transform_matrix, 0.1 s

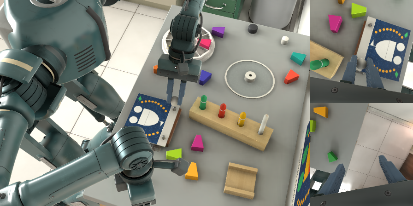R 382 -344 962, 4 2 -100, 53 -85 1, 72. L 352 -3 854, 4 -43 -90, -100 -9 0, 19. Base. Camera 537 -687 1830, -19 55 -82, 94 33 -1
right matrix: 0.846 0.532 0.042 0.382 0.532 -0.847 0.020 -0.344 0.046 0.005 -0.999 0.962; gripper: 0.072
left matrix: 0.078 -0.996 0.038 0.352 -0.897 -0.087 -0.432 -0.003 0.434 -0.001 -0.901 0.854; gripper: 0.019
base: 0.000 0.000 0.000

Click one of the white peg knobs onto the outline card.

left matrix: 0.079 -0.996 0.038 0.352 -0.898 -0.087 -0.432 -0.003 0.434 -0.001 -0.901 0.847; gripper: 0.008
